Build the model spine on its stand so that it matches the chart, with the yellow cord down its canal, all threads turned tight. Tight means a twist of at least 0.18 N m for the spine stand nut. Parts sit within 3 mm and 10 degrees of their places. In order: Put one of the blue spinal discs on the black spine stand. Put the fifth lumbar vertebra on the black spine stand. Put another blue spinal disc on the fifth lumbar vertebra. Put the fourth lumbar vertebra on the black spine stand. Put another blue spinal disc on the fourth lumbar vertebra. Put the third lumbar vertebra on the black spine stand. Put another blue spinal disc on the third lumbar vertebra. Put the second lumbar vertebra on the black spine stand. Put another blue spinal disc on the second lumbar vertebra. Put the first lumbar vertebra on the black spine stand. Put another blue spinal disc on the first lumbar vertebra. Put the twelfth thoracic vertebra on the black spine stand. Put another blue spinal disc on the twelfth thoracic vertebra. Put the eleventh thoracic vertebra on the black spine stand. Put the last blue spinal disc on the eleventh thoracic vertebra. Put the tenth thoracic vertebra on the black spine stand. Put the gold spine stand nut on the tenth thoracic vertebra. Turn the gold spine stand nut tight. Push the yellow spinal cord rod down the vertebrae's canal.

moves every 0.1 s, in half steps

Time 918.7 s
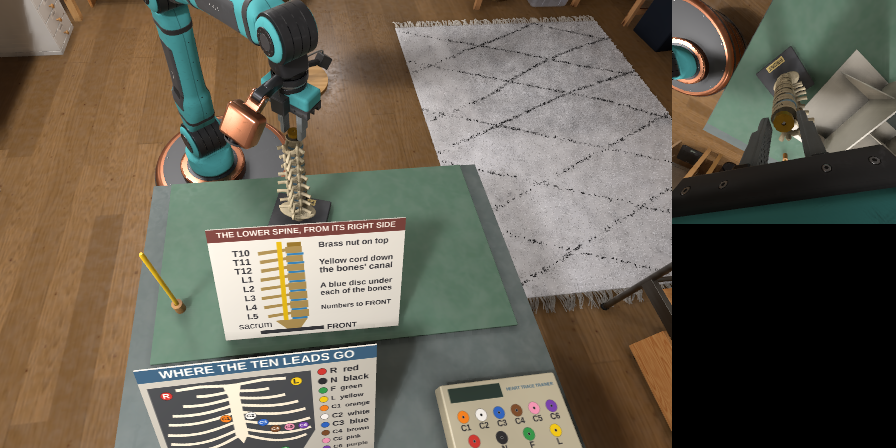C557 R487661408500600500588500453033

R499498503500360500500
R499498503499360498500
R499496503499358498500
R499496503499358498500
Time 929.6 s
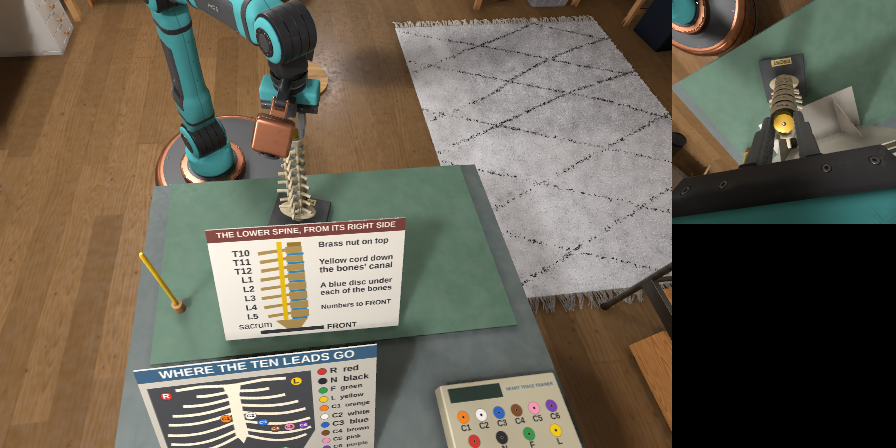C557 R487661408500600500598500479025

R499498503501642502500
R499498503499642503500
R499498503501640502500
R500498504501640502500
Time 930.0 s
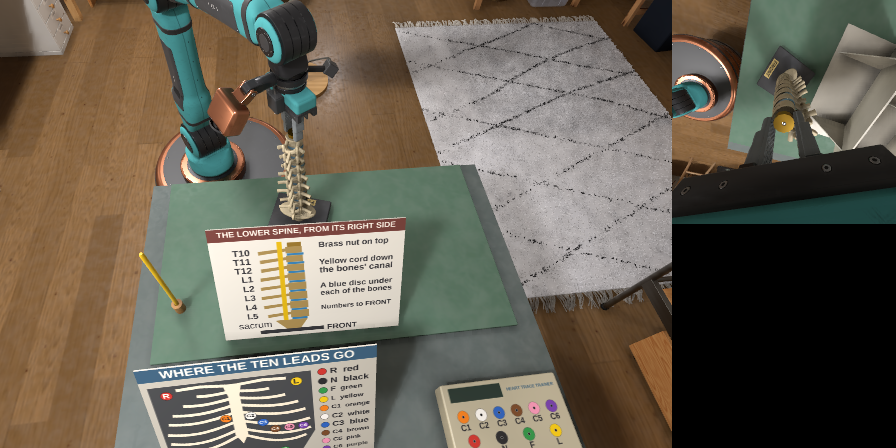C557 R487661408500600500553500415025

R500498504500640500500
R500498504500640500500
R499498503500638500500
R499496503500624500500
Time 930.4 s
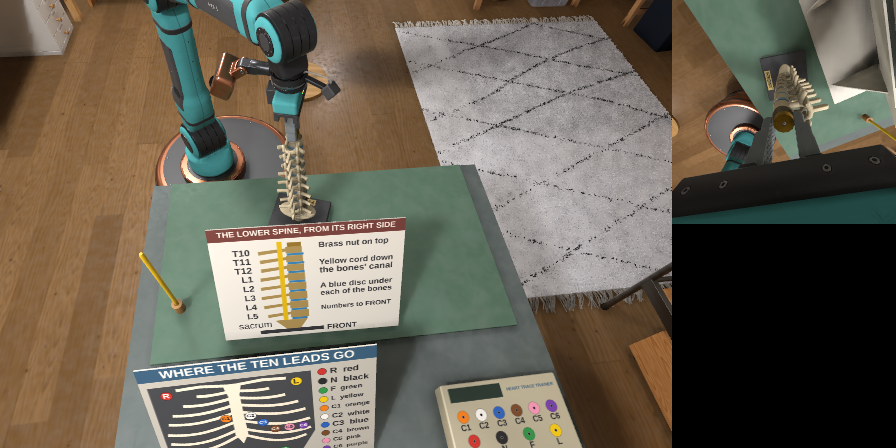C557 R487661408500600500477500403025

R499498503502604499500
R499496503502568499500
hold
hold
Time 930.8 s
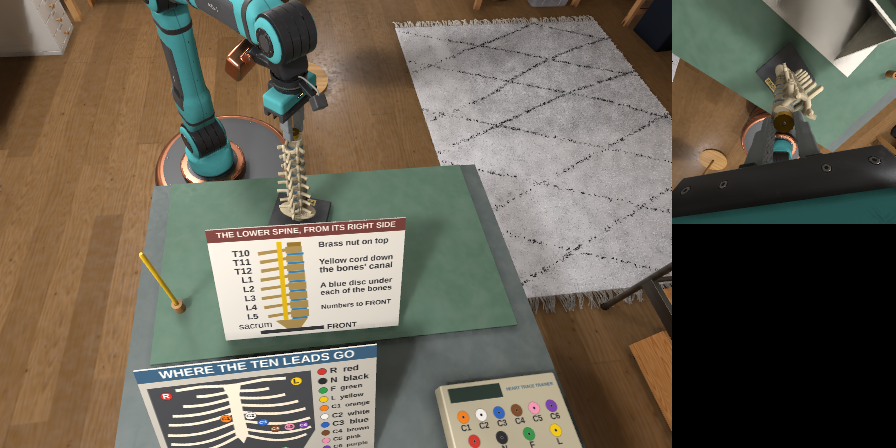C557 R487661408500600500443500418025

R499496503500502500500
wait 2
R499498503500486500510
R499498503500466500508
R499498503500428500500
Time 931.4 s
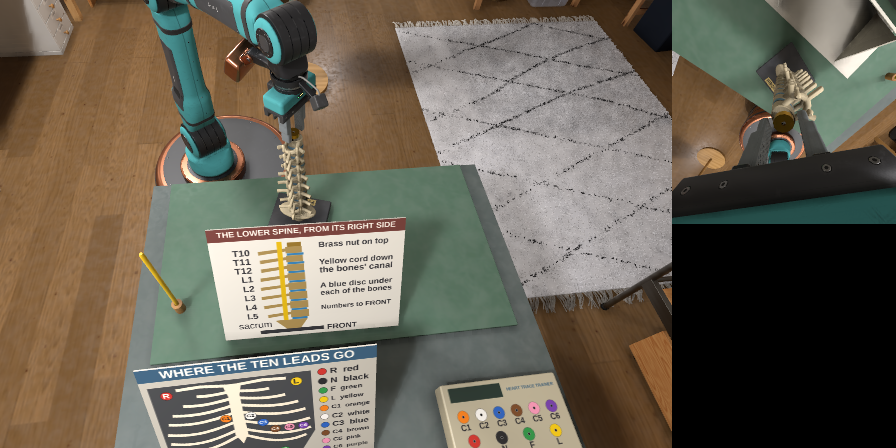C557 R487661408500600501445500417035

R500498504500394500500
R500496504498372501500
R500496504498362501500
R499496503498360501500
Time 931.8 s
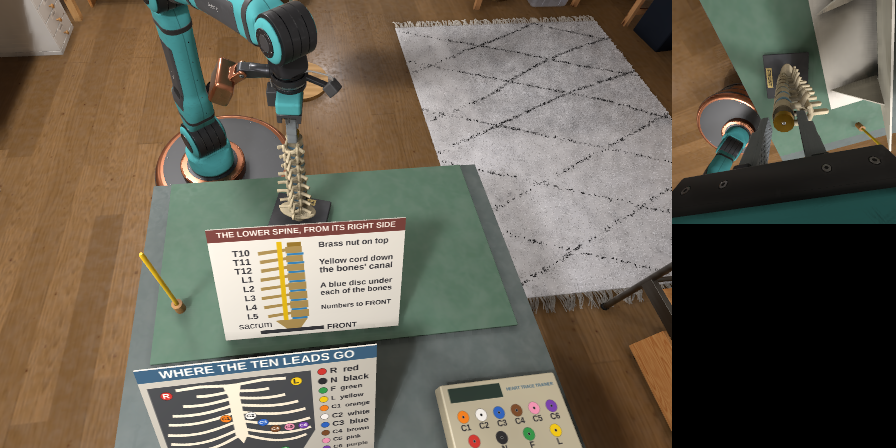C557 R487661408500600500509500400033

R501498502500358500500
R501498502500360500500
R500498504499360498500
R500498504499360498500
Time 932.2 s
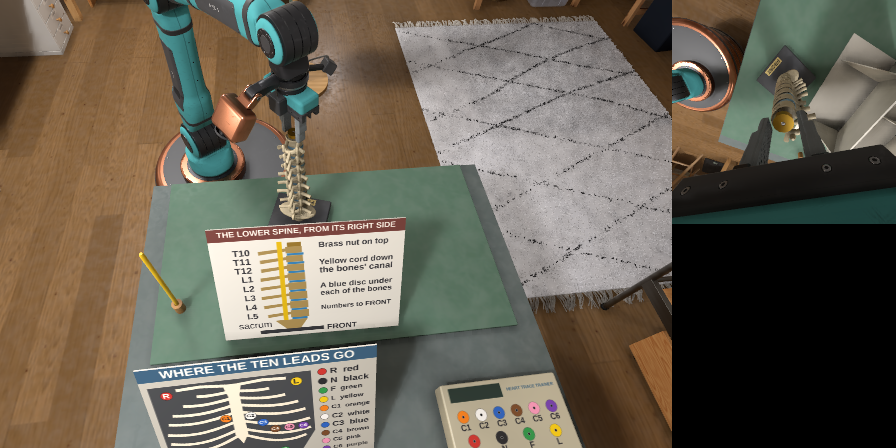C557 R487661408499600501577501437033

R498496505499360498500
R499498503499360498500
R499498503499360498500
R499498503499360498500
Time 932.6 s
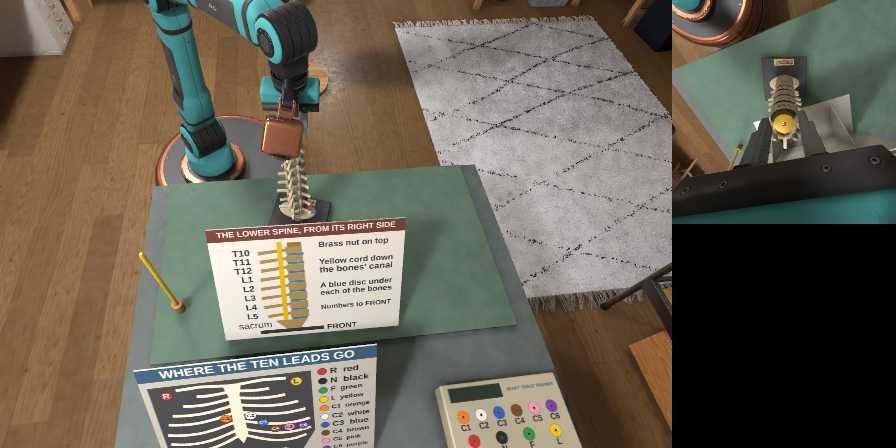C557 R487661408500600500599500511033

R499496503499360498500
R499496503500360500500
R499498503500358500500
R500498504500358500500
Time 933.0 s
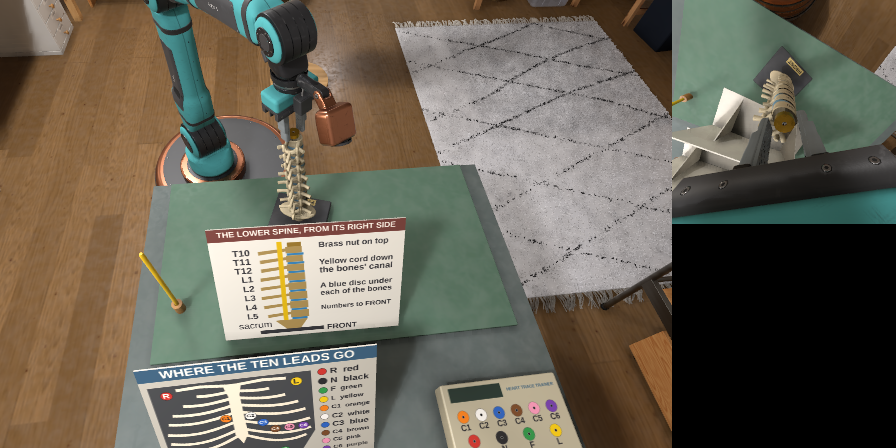C557 R487661408500600500561500579033

R502498504499360498500
R500496504499360498500
R499498503500360500500
R499498503500360500500
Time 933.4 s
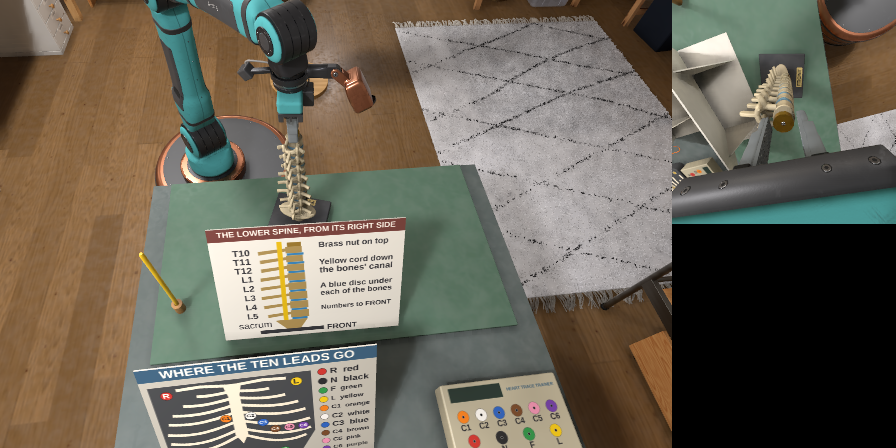C557 R487661408500600499486501599033

R499498503500360500500
R501498502502360499500
R499496503501362502500
R499498503501376502500
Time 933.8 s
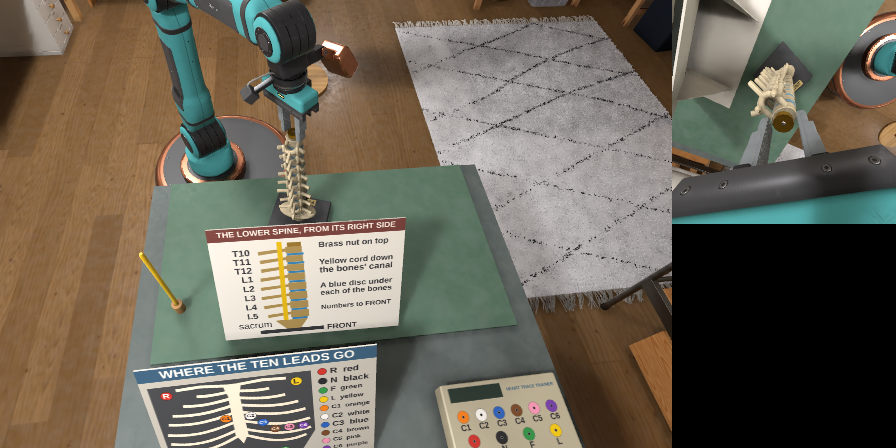C557 R487661408501600500420501560033

R500498504501396502500
R500498504500432500500
hold
hold
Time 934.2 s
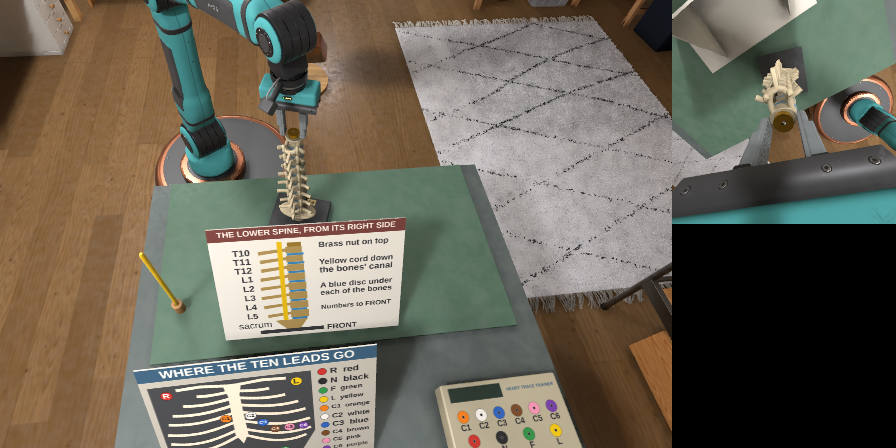C557 R487661408500600500401500516033

hold
hold
R499498503500516500486
R499498503500534500500
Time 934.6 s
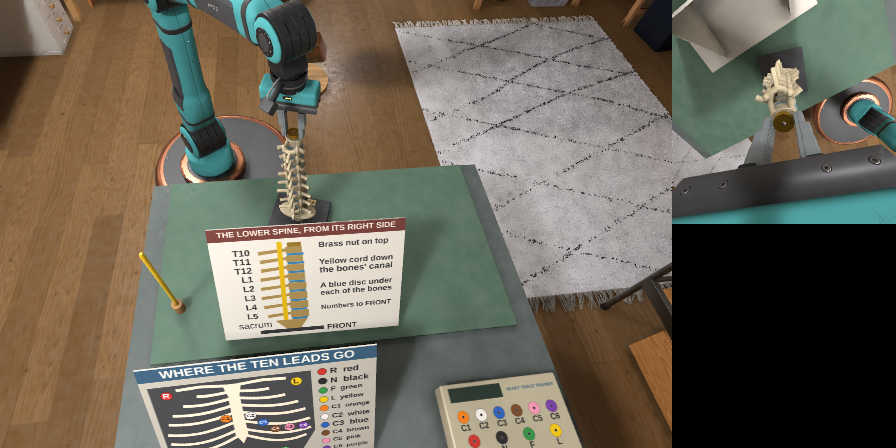C557 R487661408500600500402500519024

R499498503500572500500
R499498503500604500500
R499498503500628500500
R499498503500638500500
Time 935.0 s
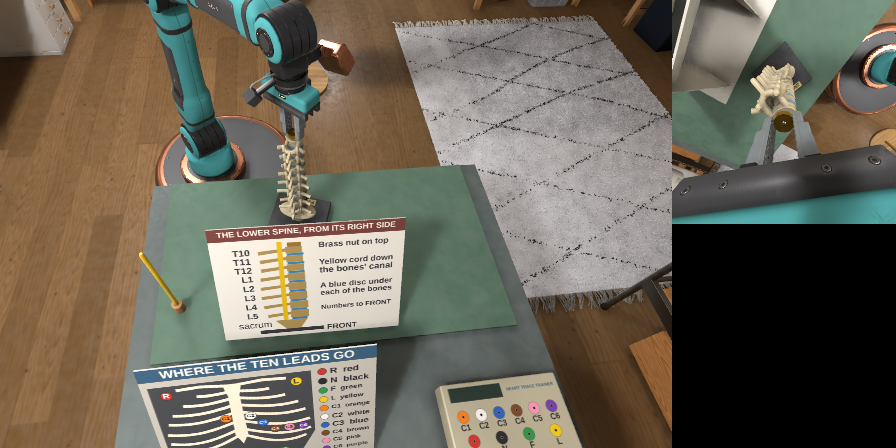C557 R487661408500600500427500569024

R499498503500642500500
R499498503500642500500
R499498503500642500500
R499496503498642501500
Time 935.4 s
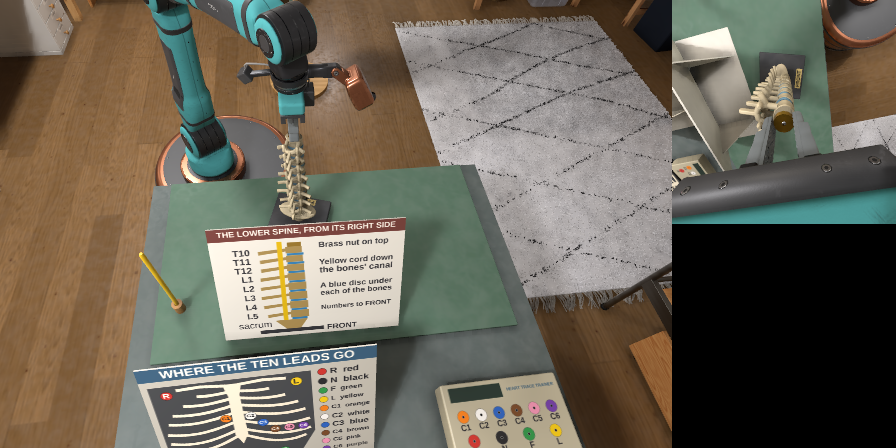C557 R487661408500600501499499600024

R499496503498640501500
R497498503498640501500
R497496503498640501500
R497496503498640501500
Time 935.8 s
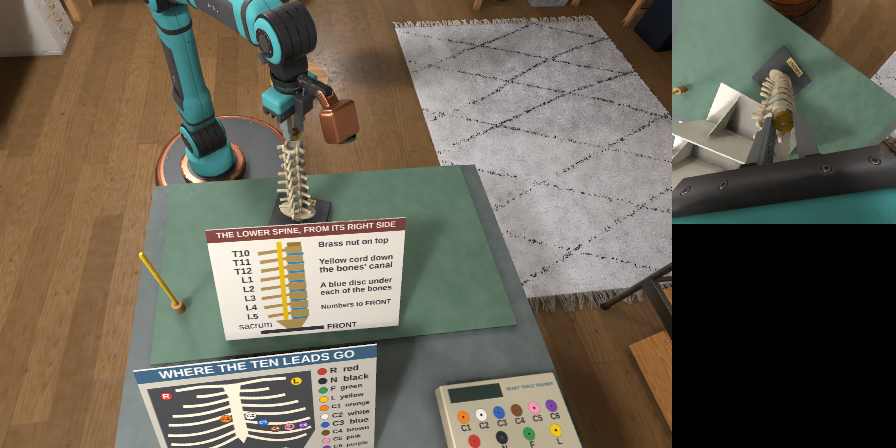C557 R487662408501600500571499571024

R498496505498640501500
R498498505499640503500
R500496504501642502500
R500496504501642502500
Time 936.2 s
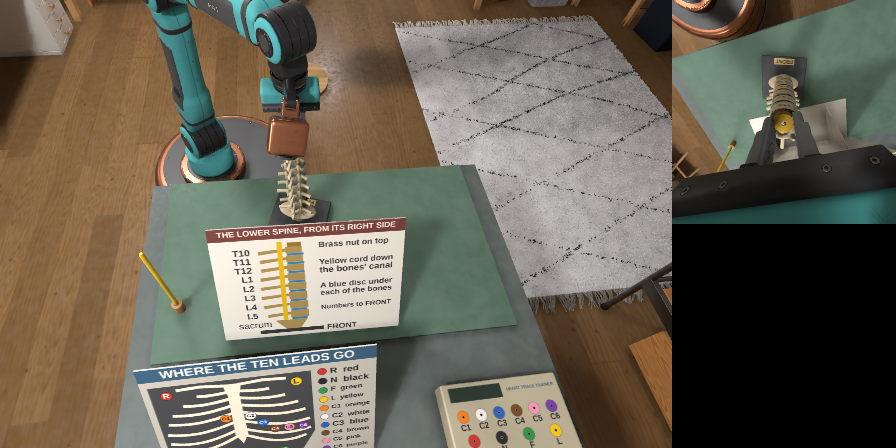C557 R487662408500600500600500499024

R500496504501640502500
R500498504501640502500
R500498504501640502500
R500496504501640502500
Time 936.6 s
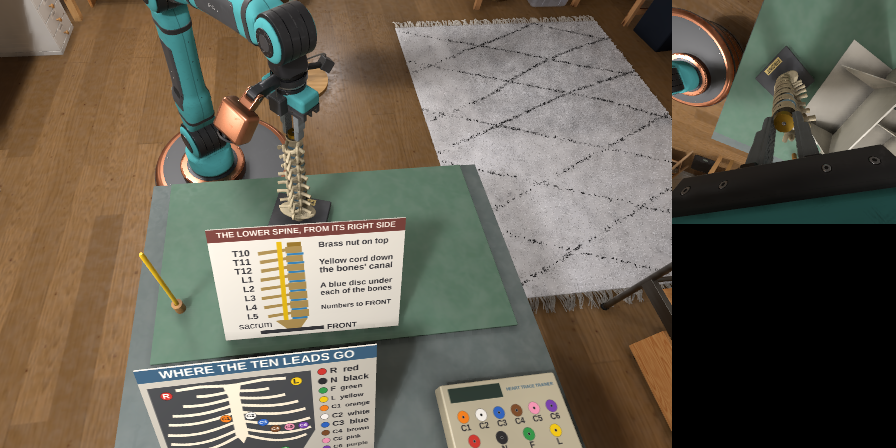C557 R487662408500600500569500428024

R500498504501640502500
R500498504500640500500
R500498504500642500500
R500498504500638500500
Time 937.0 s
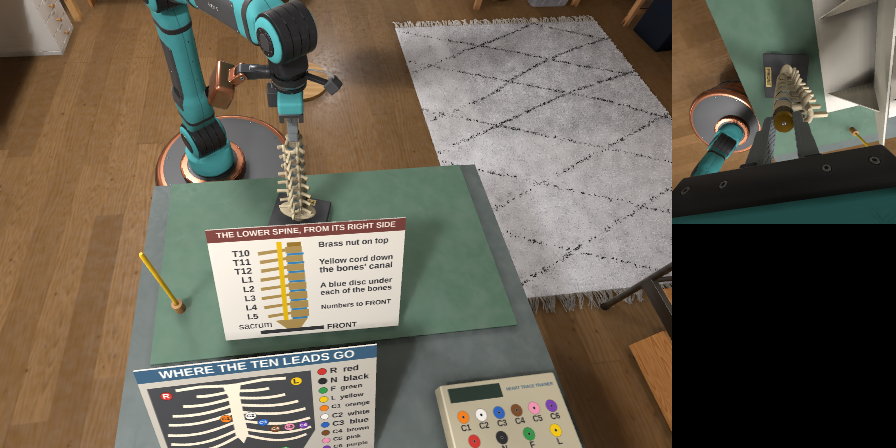C557 R487662408500600499496499400024

R500496504502624499500
R500496504502604499500
R500496504502568499500
hold
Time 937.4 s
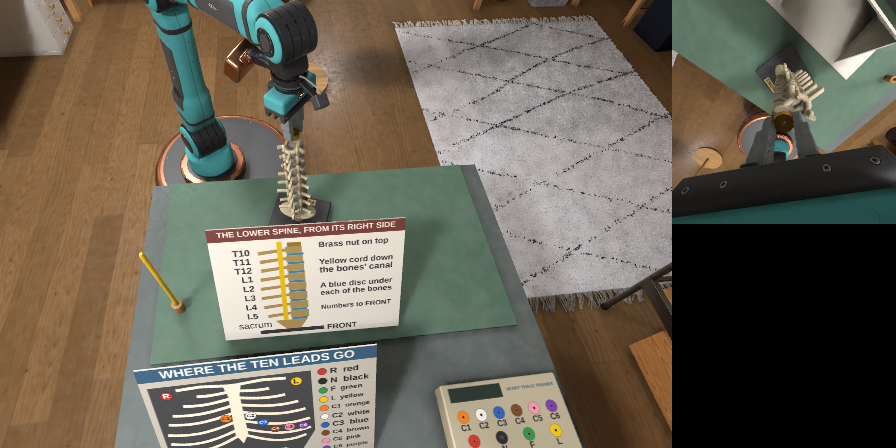C557 R487662408500600500444500417024

hold
hold
hold
R499498503500486500510
R499498503500466500509
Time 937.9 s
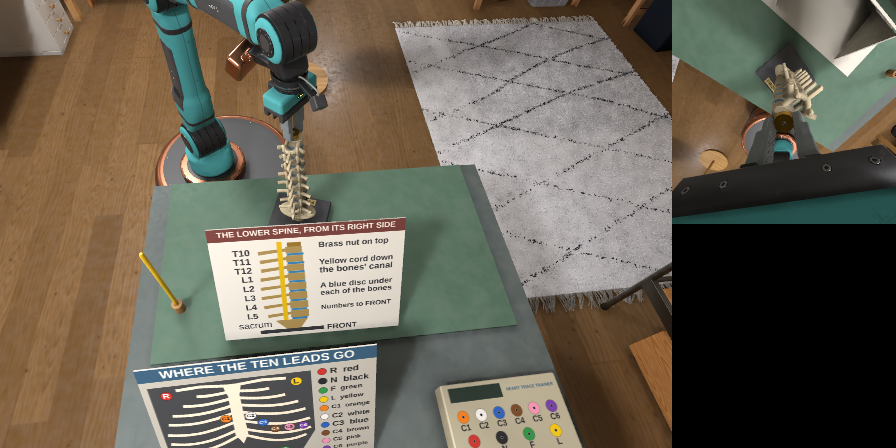C557 R487662408500600500442500418024

R499498503500428500500
R499498503500394500500
R499498503500372500500
R500496504500362500500
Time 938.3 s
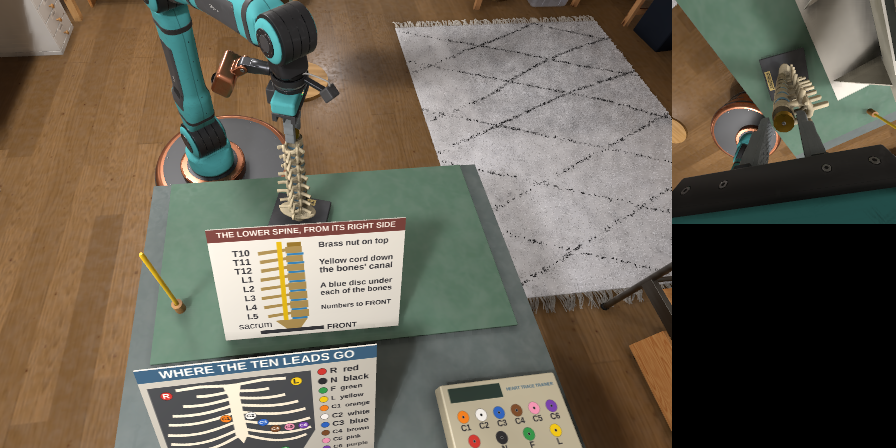C557 R487662408500600500489500401033

R502496504500360500500
R502496504500358500500
R499498503499360498500
R499498503499360498500
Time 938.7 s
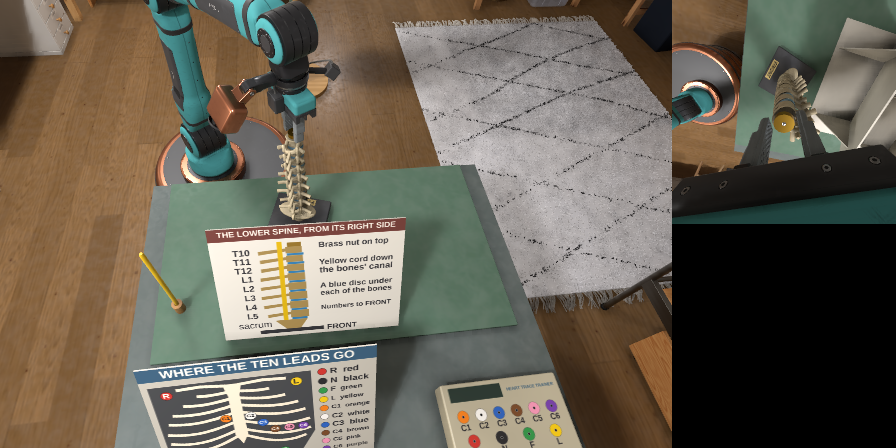C557 R487662408499600501564501423033

R497498503499360498500
R499498503497360499500
R499498503497360499500
R499498503497360499500
